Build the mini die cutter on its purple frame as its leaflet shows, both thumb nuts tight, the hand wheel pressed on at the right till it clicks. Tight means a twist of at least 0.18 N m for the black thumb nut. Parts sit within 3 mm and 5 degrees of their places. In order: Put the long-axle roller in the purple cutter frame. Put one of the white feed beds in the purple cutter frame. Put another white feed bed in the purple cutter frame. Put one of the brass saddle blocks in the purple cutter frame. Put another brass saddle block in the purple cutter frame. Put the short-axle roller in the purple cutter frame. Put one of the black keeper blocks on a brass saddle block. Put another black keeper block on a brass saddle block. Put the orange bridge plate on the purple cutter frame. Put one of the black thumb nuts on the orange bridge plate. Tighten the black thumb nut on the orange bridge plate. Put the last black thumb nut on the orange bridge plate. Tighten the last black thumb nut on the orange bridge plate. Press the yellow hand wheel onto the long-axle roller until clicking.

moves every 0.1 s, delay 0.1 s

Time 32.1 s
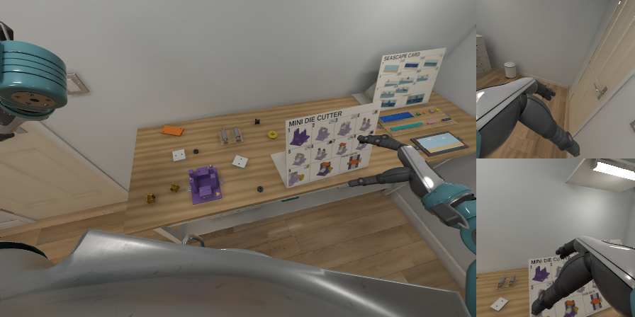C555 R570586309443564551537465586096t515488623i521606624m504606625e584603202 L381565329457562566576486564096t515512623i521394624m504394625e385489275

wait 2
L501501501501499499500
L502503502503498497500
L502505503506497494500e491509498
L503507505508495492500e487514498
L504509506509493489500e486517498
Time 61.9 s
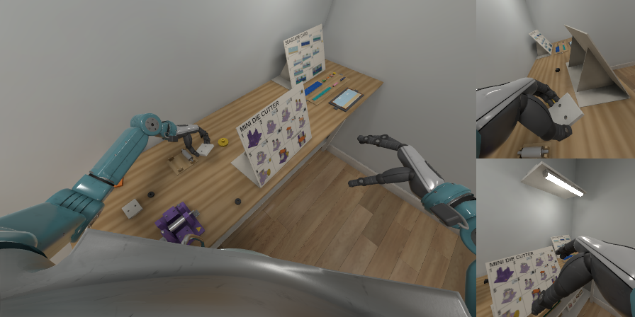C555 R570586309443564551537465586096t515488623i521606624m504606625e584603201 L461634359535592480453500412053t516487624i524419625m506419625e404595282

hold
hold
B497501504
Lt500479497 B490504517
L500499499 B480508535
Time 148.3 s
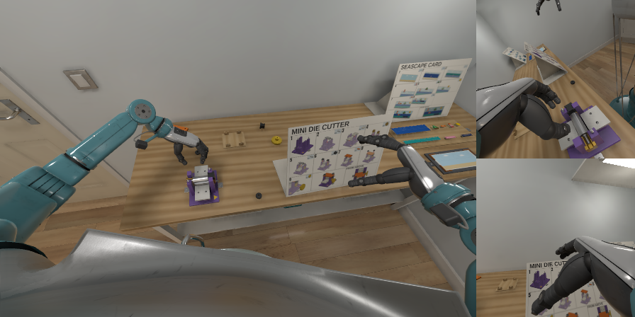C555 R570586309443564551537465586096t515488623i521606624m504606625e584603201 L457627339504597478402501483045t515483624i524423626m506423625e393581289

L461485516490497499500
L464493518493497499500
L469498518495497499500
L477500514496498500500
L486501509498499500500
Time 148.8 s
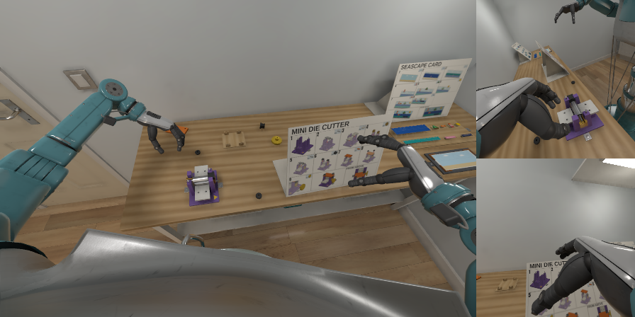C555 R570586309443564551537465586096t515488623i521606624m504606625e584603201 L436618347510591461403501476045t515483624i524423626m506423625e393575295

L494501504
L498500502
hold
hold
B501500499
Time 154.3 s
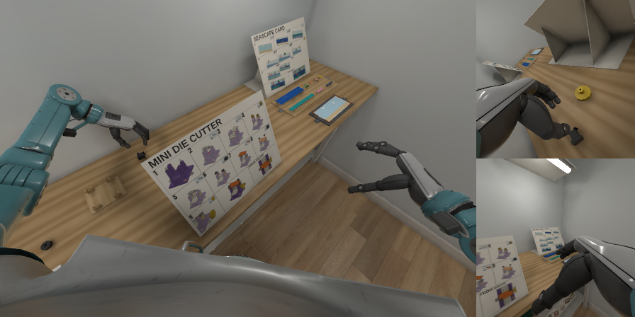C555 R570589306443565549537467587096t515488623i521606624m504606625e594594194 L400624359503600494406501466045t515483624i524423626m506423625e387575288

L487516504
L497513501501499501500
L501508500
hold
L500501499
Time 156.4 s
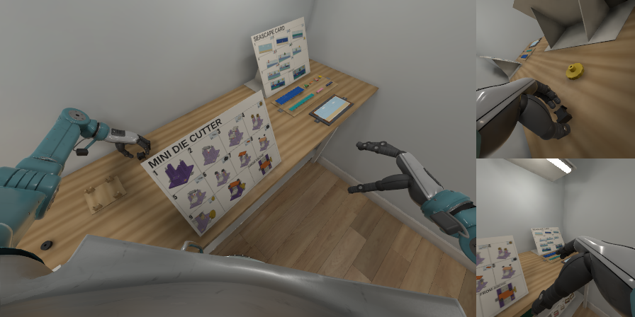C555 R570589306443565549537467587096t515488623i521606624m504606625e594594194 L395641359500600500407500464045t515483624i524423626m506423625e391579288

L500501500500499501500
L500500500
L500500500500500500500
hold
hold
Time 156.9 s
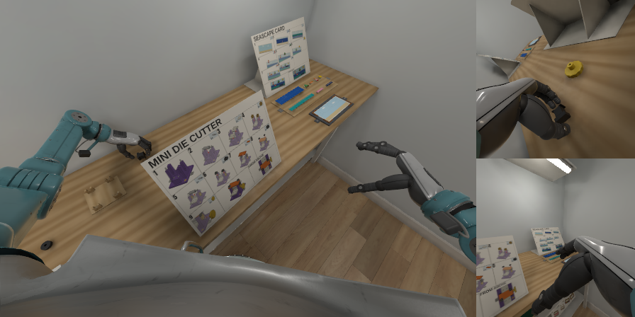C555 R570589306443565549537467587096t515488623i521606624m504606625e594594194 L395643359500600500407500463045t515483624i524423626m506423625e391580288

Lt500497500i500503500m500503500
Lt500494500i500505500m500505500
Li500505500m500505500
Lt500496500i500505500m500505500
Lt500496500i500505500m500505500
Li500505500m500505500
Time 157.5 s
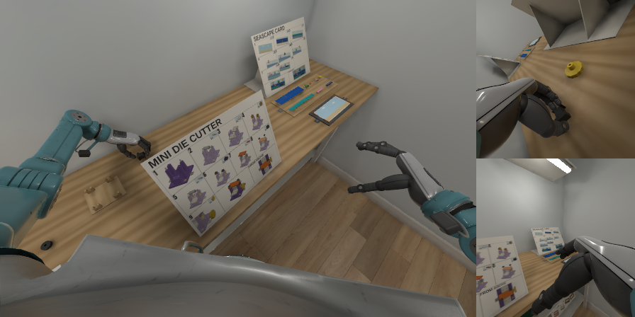C555 R570589306443565549537467587096t515488623i521606624m504606625e594594194 L395643360500600500407500463035t515478624i523428626m506428625e391580288

Lt500497500i500505500m500505500
Lt500496500i500506500m500505500
Lt500496500i500506500m500505500
Lt500501500i500501500m500501500
Lt501489497i499505498m500505498
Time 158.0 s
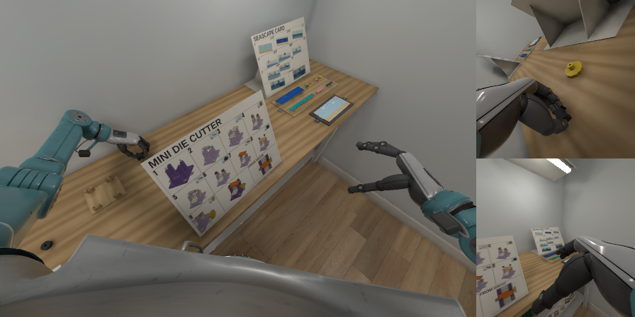C555 R570589306443565549537467587096t515488623i521606624m504606625e594594194 L395643360500600500407500463024t515474625i524435626m506435626e391580288

Lt502476492i499510496m500510495
Lt503468488i498515494m500514493
Lt503470489
Li498515495m499514494
hold
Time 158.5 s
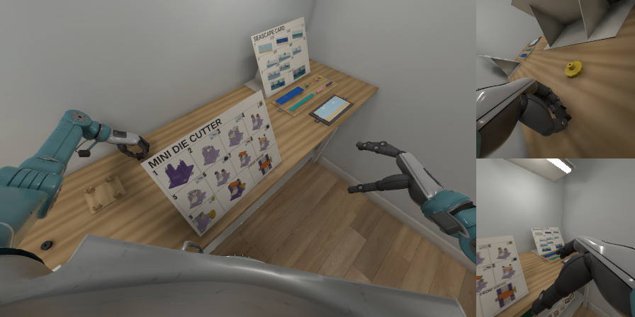C555 R570589306443565549537467587096t515488623i521606624m504606625e594594194 L395643359500600500407500463021t515472624i524437625m507436625e391580288

hold
R507491505497501502500 L500487500
R515480509495502505500 L502474499499500500500
R522470514493503507500 L511466497495500498500
R526465516491504507500 L523464494490500495500
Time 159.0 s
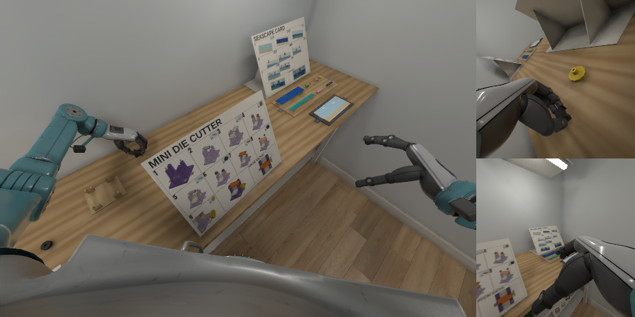C555 R573585307441565548540472587096t515488623i521606624m504606625e598593198 L396638359500600500407500463021t515472624i524437625m507436625e389579287

R528462518490505507500 L531465492486500494500
R528462517490505507500 L535468490485500494500
R526465515491504506500 L538470489485500493500
R522470513492504505500 L538471489486500493500
R516478510494503504500 L534474490488500495500t504470488
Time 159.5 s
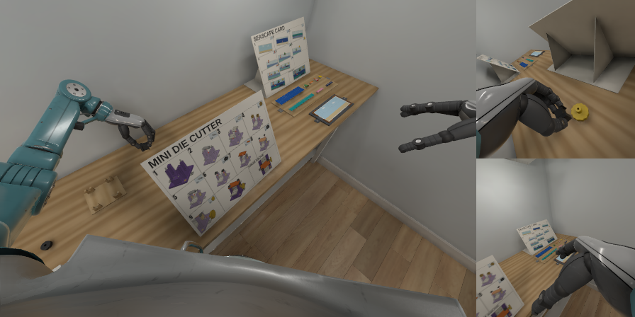C555 R588564316435565541549495587096t515488623i521606624m504606625e617579215 L414618353510596474407500463021t515472624i524437625m507436625e390577289

R510486507497502502500 L529477492490500496500
R505493503 L521483494493500496500
R502498501500500500500 L513489496495500497500
R500500500 L507495498
hold
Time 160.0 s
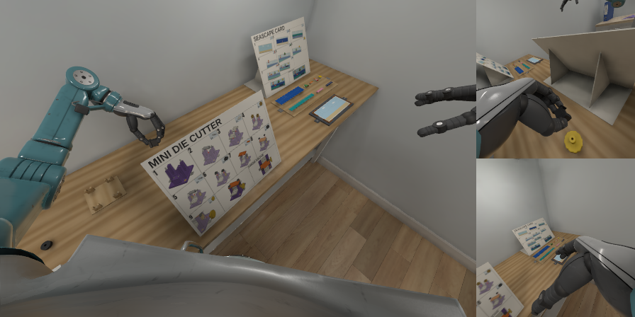C555 R592558318434564539551500586096t515488623i521606624m504606625e622571220 L426608349515591461407500463021t515472624i524437625m507436625e393577292

hold
hold
B499502503
B496506513
B491512526
B487518539
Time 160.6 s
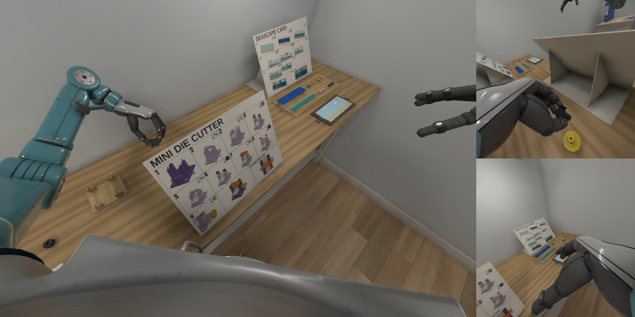C555 R592559318434564539551500586096t515488623i521606624m504606625e621571220 L426608348515591461407500463021t515472624i524437625m507436625e392577292

B483524550
B480528560
B478531567
B476533571
B475533573
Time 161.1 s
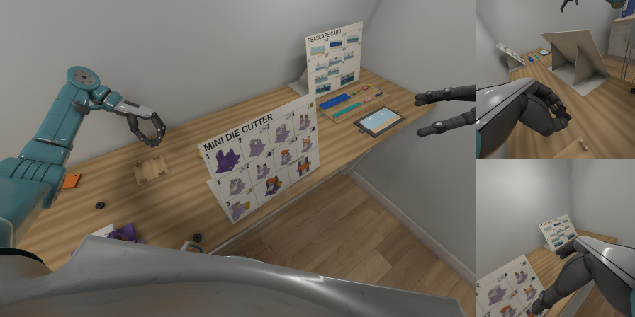C555 R592559318434564539551500586096t515488623i521606624m504606625e622571220 L426608348515591461407500463021t515472624i524437625m507436625e393577292

B475533573
B476531569
B479529563
B482525555
B486520544
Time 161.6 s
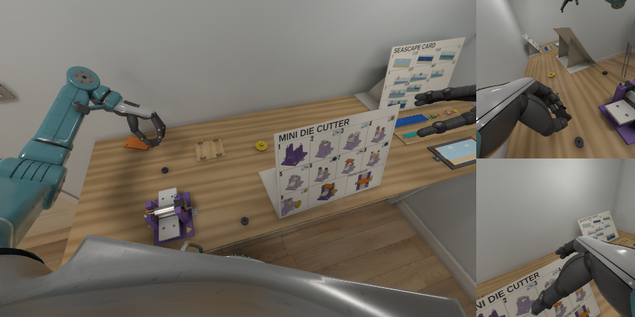C555 R592558318434565539551500586096t515488623i521606624m504606625e622571220 L427608349516591461407500463021t515472624i524437625m507436625e393577292

Lt505470489 B490515532
B494509519
B498504508
B500505509
B500511521
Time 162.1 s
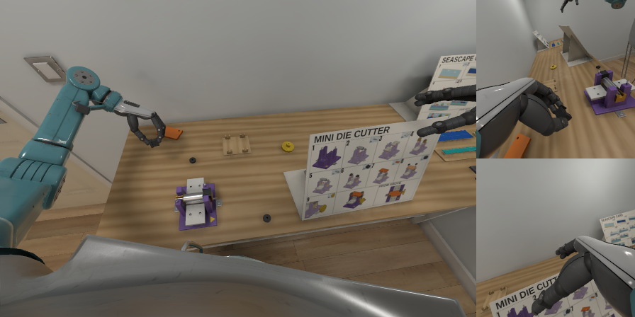C555 R592558318435565539551500586096t515488623i521606624m504606625e622571220 L427608349516591461407500463021t516472624i525436625m507436625e393577292

L498500500 B500520535
B499527547
B499533557
B498537565
B498540570
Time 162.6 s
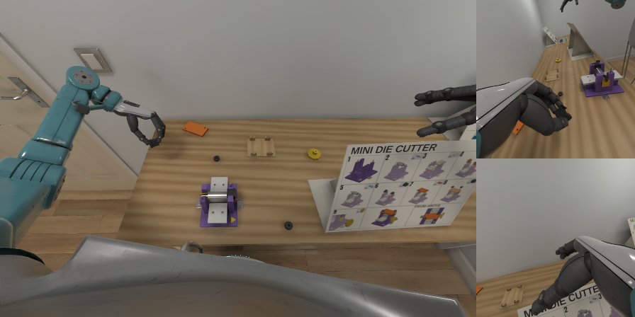C555 R592559318434564539551500586096t515488623i521606624m504606625e622571220 L426608348515591461407500463021t516472624i525436625m507436625e393577292

B498541573
B498541573
B498539570
B498536565
B498532558
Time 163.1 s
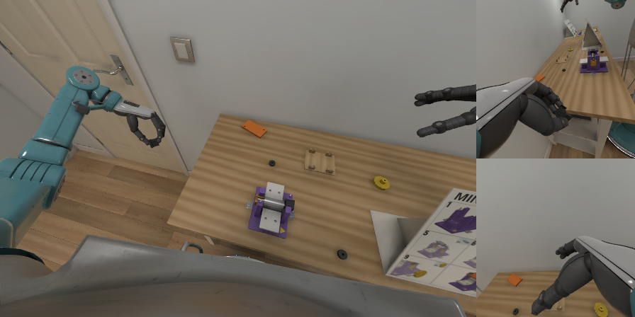C555 R592559318434565539551500586096t515488623i521606624m504606625e622571220 L426608348516591461407500463021t516472624i525436625m507436625e393577292

B499527548
B500521537
B500514524
B500506511
hold
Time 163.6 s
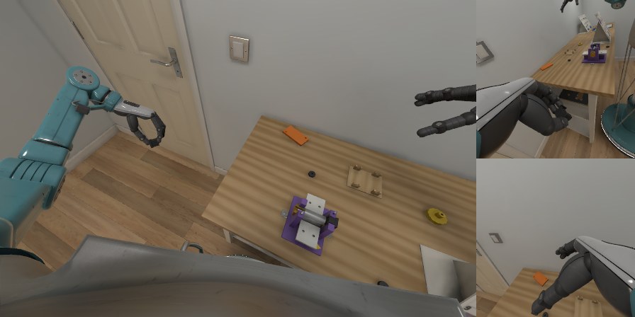C555 R592558318435565539551500586096t515488623i521606624m504606625e623571220 L427608348516591461407500463021t517472624i525436625m507436625e393577292

hold
hold
hold
hold
hold
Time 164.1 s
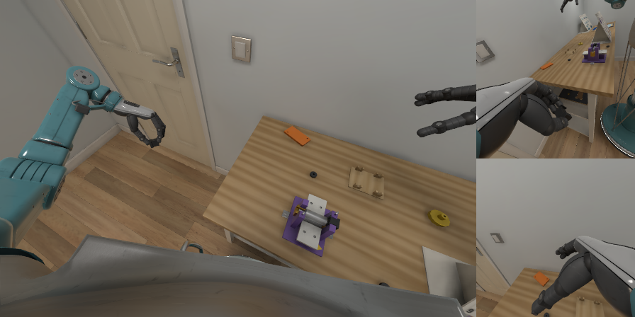C555 R592558318434564539551500586096t515488623i521606624m504606625e622571220 L426608348516591461407500463021t517472624i525436625m507436625e393577292

hold
L513500495497502499500t503470488i497516494
L526500489495505498500e506504502
L539501484493508496500e508504503
L547501481491509496500
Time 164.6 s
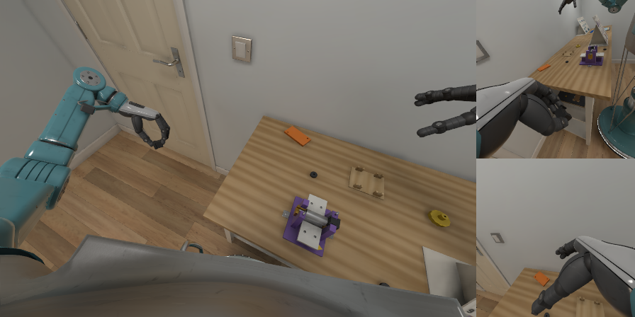C555 R592559318434564539551500586096t515488623i521606624m504606625e622571220 L432608346515589457406500466021t516472624i524436625m507436625e394578292

L551501479491510496500e516508506
L551500479492510496500e515507506
L551500478494509496500e518509505
L551500478496509497500
L551500478499509498500
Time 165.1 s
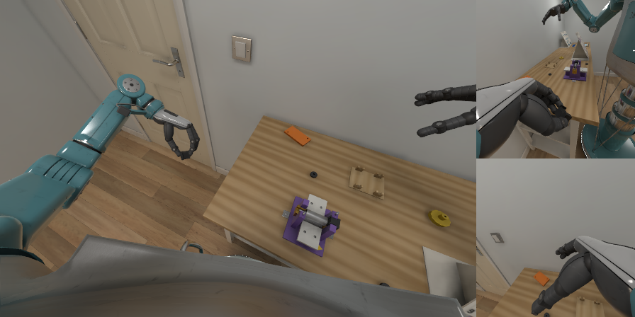C555 R592558318434565539551500586096t515488623i521606624m504606625e622571220 L458608334512581442401502484021t516472624i524436625m507436625e403582295

L552500478501509498500
L551500477502510498500
L551500477504510498500
L551499477506509497500
L551499477507509497500
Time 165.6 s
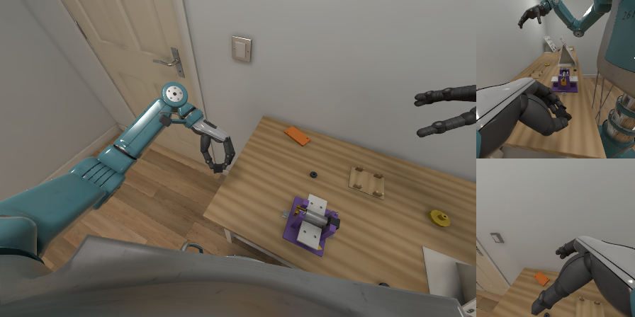C555 R592559318434565539551500586096t515488623i521606624m504606625e622571220 L485608321503582442400506502021t516472624i524436625m507436625e417588298

L551499477509509497500
L551499476511510496500
L550499476513510495500e527499504
L549499476514509494500e523495506
L546499477515509493500e524497504
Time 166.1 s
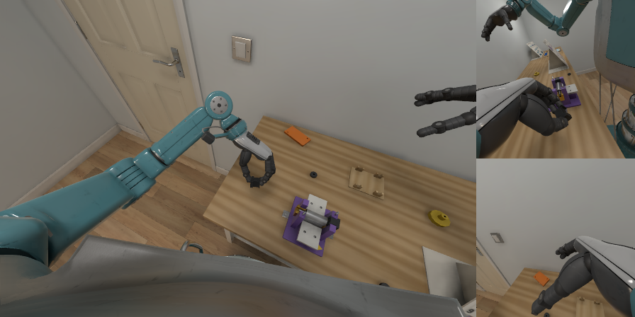C555 R592559318434564539551500586096t515488623i521606624m504606625e622571220 L512608308500591458403510522021t516472624i524436625m507436625e434590299

L544499478515509492500
L542499479516508492500
L539501480516507492500
L534508482514506493500
L527513486510505495500t502470488
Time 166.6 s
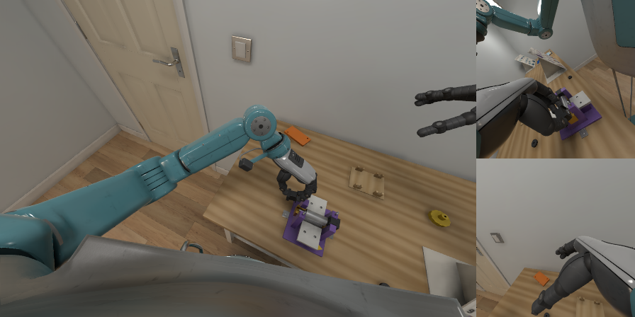C555 R592558318434564539551500586096t515488623i521606624m504606625e622571220 L534608298507598482409513539021t516472624i524436625m507436625e447589299

L515516492506503497500
L505515498
L500510500
hold
hold
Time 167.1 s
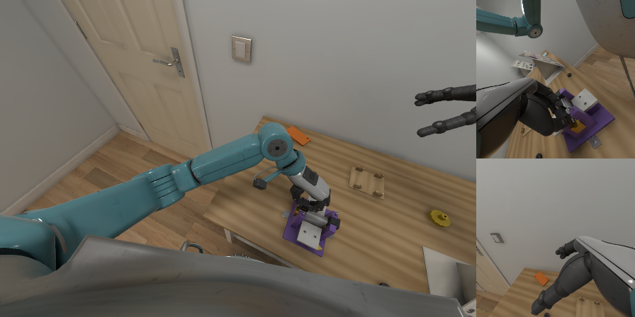C555 R592558318434564539551500586096t515488623i521606624m504606625e622571220 L543615293512599494412514546021t515472624i524437625m507436625e451591296

hold
L500501500
L500504500500501499500
L500505499
L500504499
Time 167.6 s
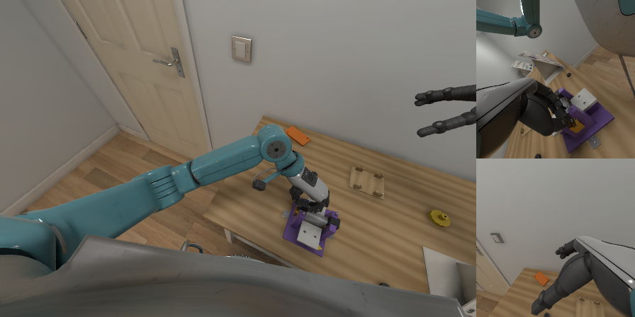C555 R592558318434564539551500586096t515488623i521606624m504606625e622571220 L543617293513599494413515547021t515472624i524437625m507436625e451591295

L501503500501500501500
L503502499502500503500
L504501498502500504500
L503501498503500506500e508492506
L502503499503500507500
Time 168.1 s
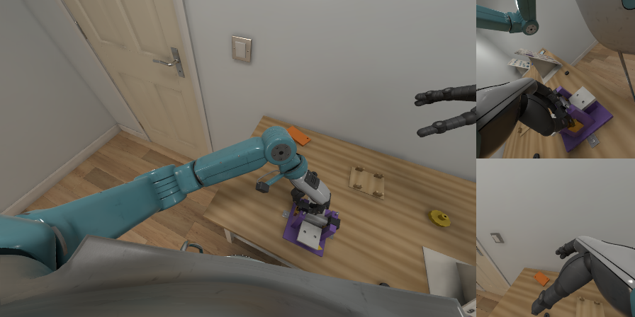C555 R592558318434564539551500586096t515488623i521606624m504606625e622571220 L544618293509600496412509547021t515472624i524437625m507436625e452591295

L502504499503500506500e506489508
L501506499502500504500e503490508
L500506500e500493506
L500506500e499496504
L500505500e498497504
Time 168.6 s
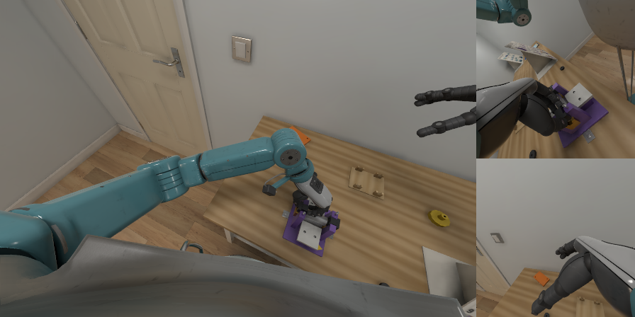C555 R592559318434564539551500586096t515488623i521606624m504606625e622571220 L544621293501600500412501547021t515472624i524437625m507436625e455586299

L500505500e499498503
L500504500
L500504500
hold
hold
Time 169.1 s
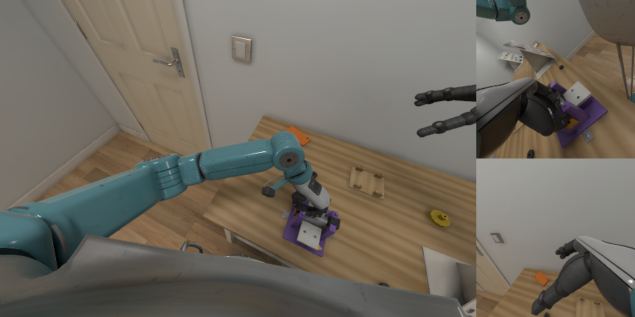C555 R592558318434564539551500586096t515488623i521606624m504606625e622571220 L544623293501600500412501547021t515472624i524437625m507436625e454585300

Lt503476492i498512496m499511496
Lt501490498i499505499m500504499
Lt500501500i500499500m500499500
Lt500501500i500499500
Lt500501500i500498500m500498500
Lt500502500i500498500m500498500
Lt500504500i500495500m500495500
Li500496500m500495500
Lt500501500m500495500
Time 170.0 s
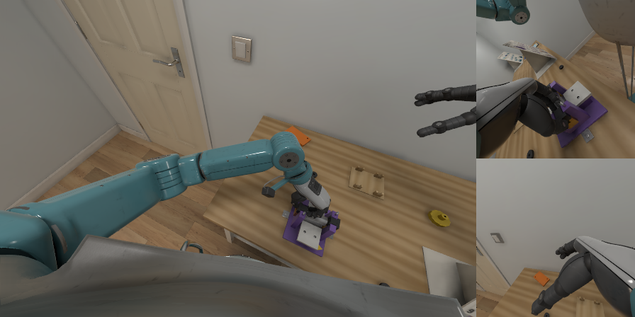C555 R592559318434564539551500586096t515488623i521606624m504606625e622571220 L544623293501600500412501547028t515476624i524433625m507433625e454586300

hold
Lm500498500
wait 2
Rm500499500
Ri498500500m500488501
Ri496500500m500457488 Lm500501500
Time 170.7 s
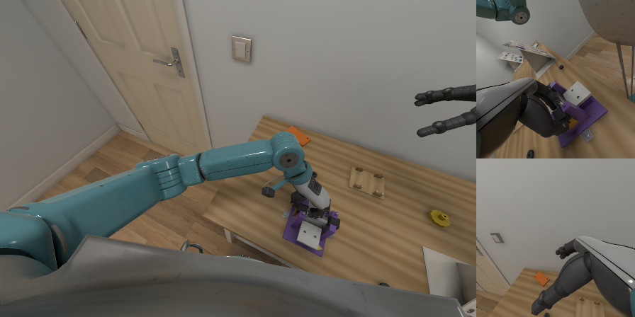C555 R592559318434564539551500586096t515488623i521606624m504606625e622571220 L544623293501600500412501547033t515477624i524430625m507428625e454586300

Ri495500500m501442464
Rm502456455
Ri498500500m502480465 Lm500501500
Rm501495485
Rm500498493
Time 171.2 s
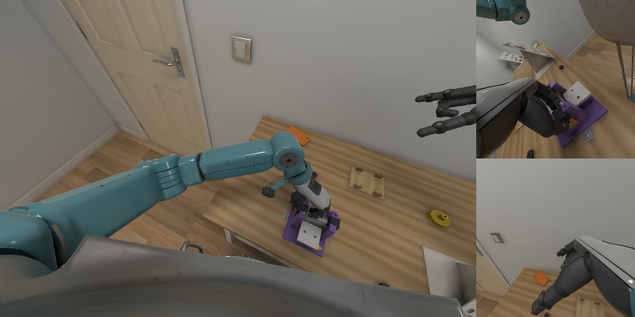C555 R592559318434564539551500586072t515488623i516604624m506544580e622571220 L544623293501600500412501547033t515477624i524430625m506429625e454586300

Rm500500495
R499505504500501500500t500505501i500495501 L500494501
R496514511500502500500t500510501i500489501 L499482502500499501500
R493524520500504500500t500508501i500492501 L495476505498495501500
R490533527500505500500t500506500i500494500 L490481512495488501500
